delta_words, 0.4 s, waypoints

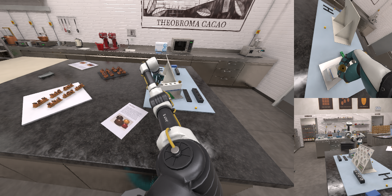R 96 394 772, -1 100 1, 62 0 79, 19, tips 17 30 124, 24 63 125, 6 65 125, -10 41 57, -22 41 52. Base. Head -58 34. Camera 563, 2 58 81, 100 -3 0

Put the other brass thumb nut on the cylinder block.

R right 2 up 1 near 2 tipnear 1 cw 2 open 5t500497500i500504500m500504500r500500500l500500500 B500500500
